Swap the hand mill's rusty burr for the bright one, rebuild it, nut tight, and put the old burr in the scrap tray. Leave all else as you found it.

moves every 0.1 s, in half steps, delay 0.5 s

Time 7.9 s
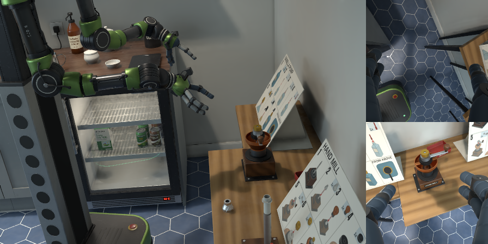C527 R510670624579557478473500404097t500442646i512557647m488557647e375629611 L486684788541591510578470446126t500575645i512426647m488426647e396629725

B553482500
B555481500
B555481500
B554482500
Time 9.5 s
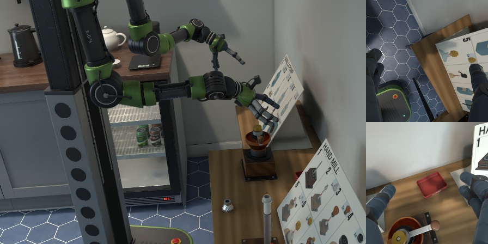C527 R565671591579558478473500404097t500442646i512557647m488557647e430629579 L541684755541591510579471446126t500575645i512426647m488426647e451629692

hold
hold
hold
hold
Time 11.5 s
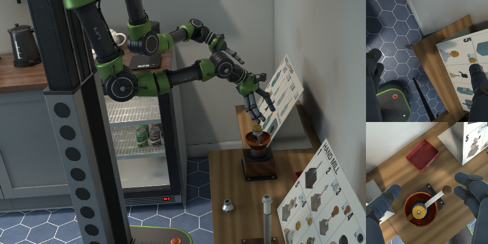C527 R560676602543583465442496419079t500451646i512548647m488548647e441627583 L541684756541591510578470446126t500575645i512426647m488426647e451629692

R491534521530536527500t500505500i500495500m500495500
R492536517531536525500t500505500i500495500m500495500
R493538512531536525500t500505500i500495500m500495500
R494540508529536521500t500505500i500495500m500495500
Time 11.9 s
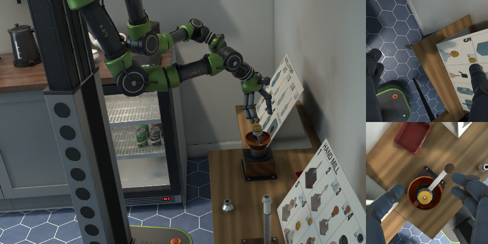C527 R557680608521593469427494432069t500457646i512543647m488543647e449625587 L541684756541591510578470446126t500575645i512426647m488426647e451629692

R493540505523526516500t500505500i500495500m500495500
R496536502515516510500t500505500i500495500m500495500
R496524502507508503500t500505500i500495500m500495500
Rt500506500i500495500m500495500
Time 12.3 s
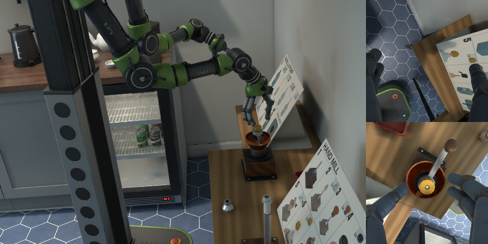C527 R556686612501598482416491447058t500463646i512538647m488538647e456622588 L541684756541591510578470446126t500575645i512426647m488426647e451629692

Rt500506500i500494500m500494500
Rt500506500i500494500m500494500
Rt500506500i500494500m500494500
Rt500506500i500494500m500494500
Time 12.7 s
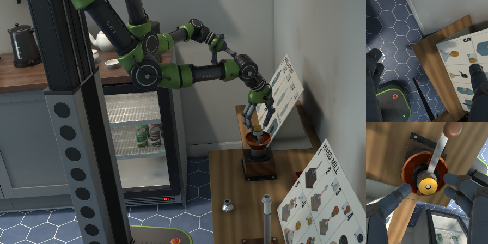C527 R555692613490599495410489458047t500468646i512532647m488532647e461620588 L541684756541591510578470446126t500575645i512426647m488426647e451629692

Rt500506500i500494500m500494500
Rt500506500i500494500m500494500
Rt500501500i500494500m500494500
Rt500510496i500492497m500492497
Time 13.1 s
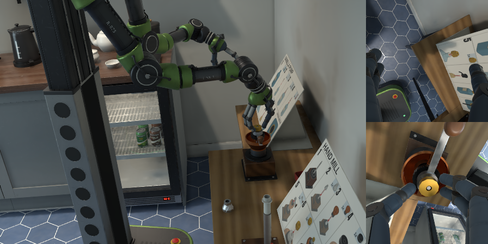C527 R555693613490599495409489459033t500475646i512526647m488526647e461620588 L541684756541591510578470446126t500575645i512426647m488426647e451629692

Rt500519491i500485494m500485494
Rt500527486i500480491m500480491
hold
Ri500480492m500480492
Rt500525488
hold
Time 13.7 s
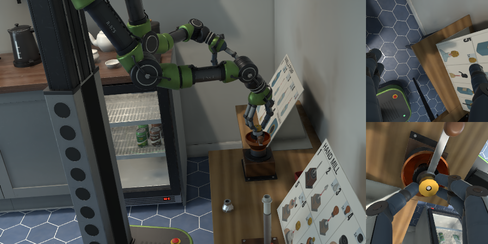C527 R555693613490599495409489459022t500480646i512520647m488520647e461620588 L541684756541591510578470446126t500575645i512426647m488426647e451629692

R494496498
R494494498
hold
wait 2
R494494498500496500500t500528485i500476490m500476490
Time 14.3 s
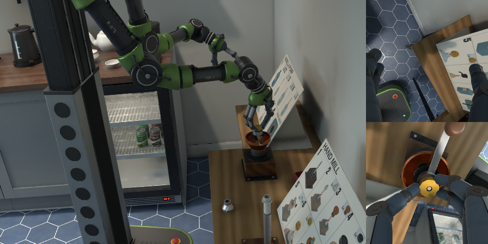C527 R555693613490599495409489459019t500483644i512519647m488519647e461620588 L541684756541591510578470446126t500575645i512426647m488426647e451629692

R495494496500494500500t500532482i500473488m500473488
R495494496500488500500t500533481i500472487m500472487
R494494498500482500500i500473487
R494494498500468500500
R494494498500450500500
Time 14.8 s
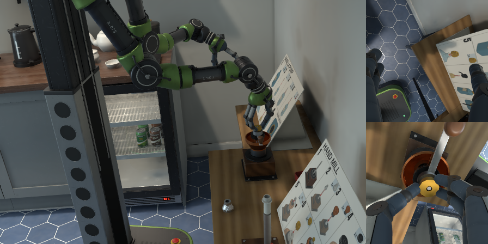C527 R555693613491599495409490459019t500483645i512519647m488519647e461621588 L541684756541591510579470446126t500575645i512426647m488426647e451629692

R494494498502418501500
R493494499500388500500
R491494498500368500500
R491494498500356500500
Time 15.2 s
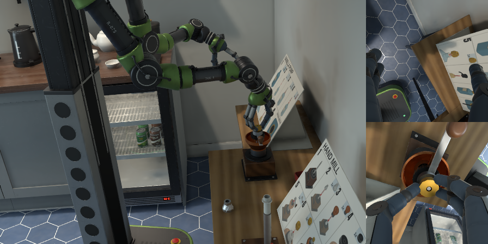C527 R555693613491599495412490454019t500483645i512518646m488519646e461621588 L541684756541591510579470446126t500575645i512426647m488426647e451629692

R493494497502352501500
R493494497502350501500
R491494495503352503500
R492494494502352501500
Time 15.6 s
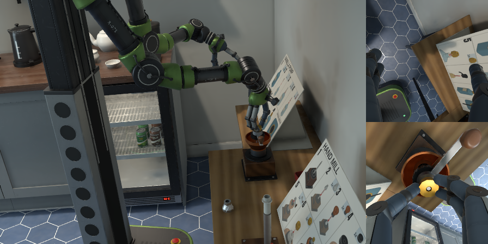C527 R555693613493599492434489426019t500482645i512518646m488518646e463620587 L541684756541591510579470446126t500575645i512426647m488426647e451629692

R493494492502352501500
R493494492502352501500
R496494492500352503500
R496494492500350503500
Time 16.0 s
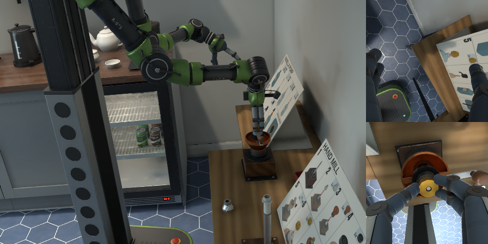C527 R554693614501599488506488401019t500482645i512518646m488518646e471615587 L541684756541591510579470446126t500575645i512426647m488426647e450629692

R498494490499350502500
R499494492499350502500
R499494492497352500500
R501494493497352500500
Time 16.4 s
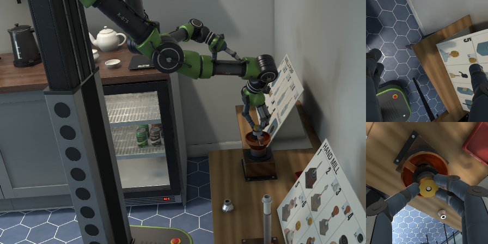C527 R554693613508599492568488428019t500482645i512518646m488518646e481608590 L541684756541591510578470446126t500575645i512426647m488426647e450629692

R501494493497352500500
R502494494497352500500
R502494494498350499500
R504494495498350499500
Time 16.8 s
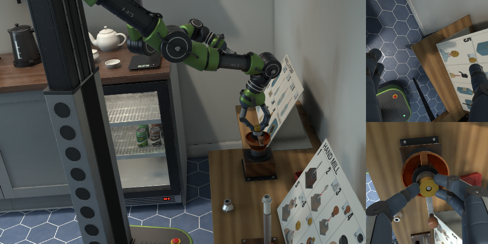C527 R553693613511599502599489509019t500482645i512518646m488518646e487602594 L541684756541591510578470446126t500575645i512426647m488426647e451629692

R503494497498350499500
R503494500498352499500
R503494500498352499500
R502494501498352499500
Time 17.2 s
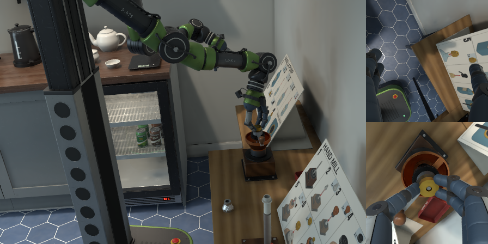C527 R554693612507599509562489577019t500482645i512518646m488518646e483605597 L541684755541591510578470446126t500575645i512426647m488426647e451629692

R502494501500352497500
R499494502500352497500
R497494503501352496500
R497494503501360496500
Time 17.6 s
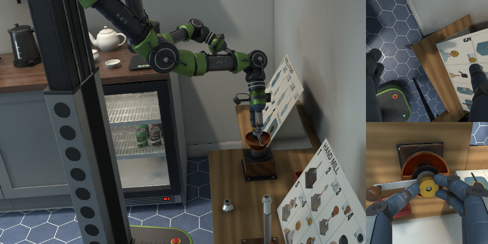C527 R554693612498599511487488598019t500482644i512518646m488518646e474612596 L541684755541591510578470446126t500575645i512426647m488426647e451629692

R499494502501398496500
R497494500503440497500
R497494500501474498500
hold
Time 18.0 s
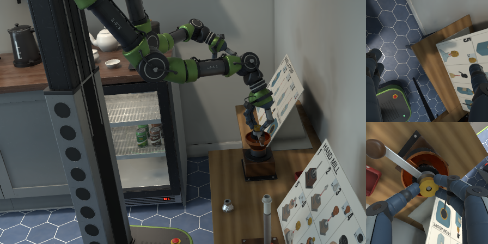C527 R555693612491599507426488567019t500482644i512518646m488518646e465618592 L541684755541591510578470446126t500575645i512426647m488426647e451629692

hold
hold
R496494499500504500500t500526488i500479492m500479491
R496494499500506500500t500509497i500493498m500492498
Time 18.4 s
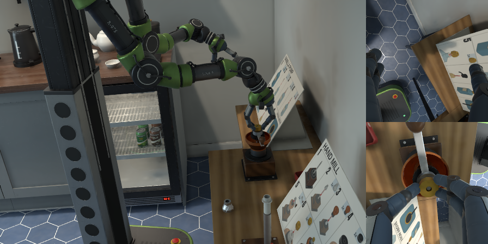C527 R555693613489599500401489504019t500482644i512518646m488518646e461620589 L541684756541591510579470446126t500575645i512426647m488426647e451629692

R497494497500512500500t500499500i500501500m500501500
R497494497500518500500t500498500i500502500m500502500
R497496497500532500500t500498500i500503500m500503500
R497498497500548500500t500497499i500504499m500504499
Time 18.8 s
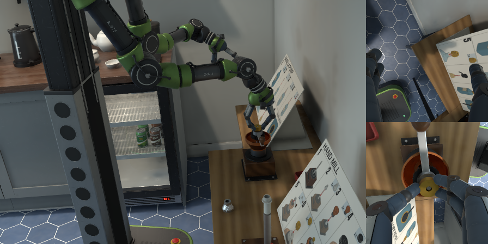C527 R555693613490599500401490497019t500482645i512518646m488518646e461620589 L541684756541591510579470446126t500575645i512426647m488426647e451629692

R495500496502580501500t500494500i500505500m500505500
R495500496500610500500m500504500
R497498495500632500500
R497498495498642499500
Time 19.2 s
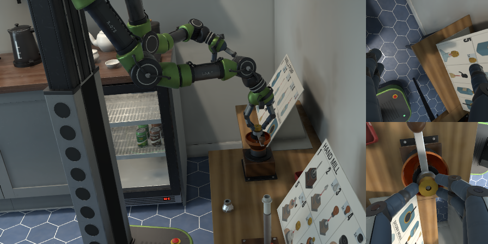C527 R555693613490599500401490503024t500480645i512520647m488521647e461620589 L541684756541591510578470446126t500575645i512426647m488426647e451629692

R498496496498646499500
R497498497498648499500
R495498496498648499500
R495498496497648500500
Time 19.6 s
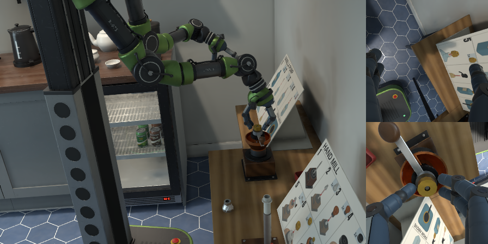C527 R554693613490599505412488546034t500474645i512525647m488525647e463619591 L541684756541591510578470446126t500575645i512426647m488426647e451629692

R495496496497648500500
R495496496499646502500
R494496498499646502500
R494496498499646502500
